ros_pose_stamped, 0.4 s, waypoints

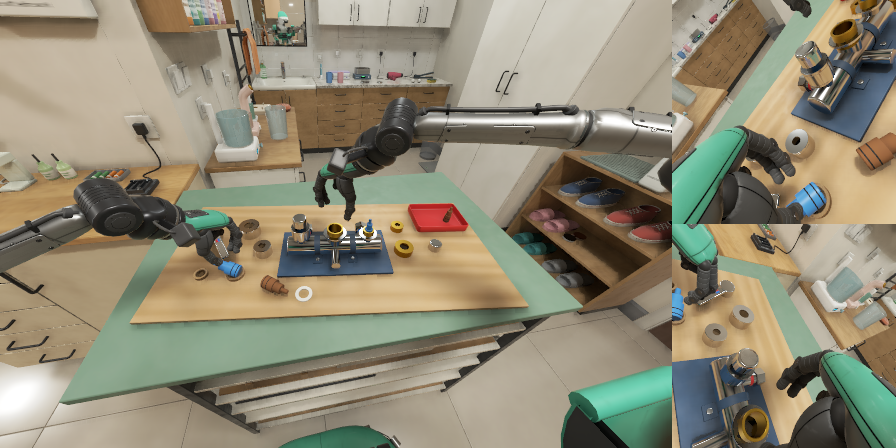R 512 -97 1030, 0 0 -100, 83 56 0, 56, tips 15 11 124, 24 82 126, 6 82 125, -10 40 66, -21 39 59. L 488 150 954, 0 0 -100, -81 58 0, 26, tips 15 -26 124, 24 -67 125, 7 -68 125, -10 -40 66, -21 -39 60. Base. Head -11 36. Camera 128 -17 1332, 73 -16 -67, -19 -98 2
right_pose: {position: {x: 0.5117, y: -0.0972, z: 1.0298}, orientation: {x: 0.469, y: 0.883, z: 0.001, w: 0.002}}
right_gripper: {position: 0.0560}
right_thumb: {thumb_x: 0.0146, thumb_y: 0.0111, thumb_z: 0.1244}
right_index: {index_x: 0.0240, index_y: 0.0823, index_z: 0.1256}
right_middle: {middle_x: 0.0063, middle_y: 0.0820, middle_z: 0.1252}
right_ring: {ring_x: -0.0100, ring_y: 0.0400, ring_z: 0.0659}
right_little: {little_x: -0.0211, little_y: 0.0393, little_z: 0.0592}
left_pose: {position: {x: 0.4878, y: 0.1495, z: 0.9542}, orientation: {x: 0.456, y: -0.890, z: 0.002, w: 0.002}}
left_gripper: {position: 0.0265}
left_thumb: {thumb_x: 0.0149, thumb_y: -0.0259, thumb_z: 0.1242}
left_index: {index_x: 0.0240, index_y: -0.0673, index_z: 0.1255}
left_middle: {middle_x: 0.0066, middle_y: -0.0675, middle_z: 0.1254}
left_ring: {ring_x: -0.0098, ring_y: -0.0403, ring_z: 0.0661}
left_little: {little_x: -0.0214, little_y: -0.0390, little_z: 0.0597}
base: {forward: 0.0000, left: 0.0000, turn_left: 0.000}
head: {pan: -0.197, tilt: 0.635}

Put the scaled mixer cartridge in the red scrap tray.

right_pose: {position: {x: 0.4910, y: -0.0537, z: 1.0490}, orientation: {x: 0.299, y: 0.954, z: 0.002, w: 0.001}}
right_gripper: {position: 0.0521}
right_thumb: {thumb_x: 0.0152, thumb_y: 0.0129, thumb_z: 0.1244}
right_index: {index_x: 0.0240, index_y: 0.0812, index_z: 0.1256}
right_middle: {middle_x: 0.0063, middle_y: 0.0809, middle_z: 0.1251}
right_ring: {ring_x: -0.0100, ring_y: 0.0400, ring_z: 0.0667}
right_little: {little_x: -0.0211, little_y: 0.0393, little_z: 0.0602}
left_pose: {position: {x: 0.4882, y: 0.1517, z: 0.9526}, orientation: {x: 0.479, y: -0.874, z: 0.056, w: 0.065}}
left_gripper: {position: 0.0546}
left_thumb: {thumb_x: 0.0148, thumb_y: -0.0121, thumb_z: 0.1242}
left_index: {index_x: 0.0240, index_y: -0.0817, index_z: 0.1255}
left_middle: {middle_x: 0.0067, middle_y: -0.0819, middle_z: 0.1254}
left_ring: {ring_x: -0.0098, ring_y: -0.0405, ring_z: 0.0659}
left_little: {little_x: -0.0211, little_y: -0.0391, little_z: 0.0598}
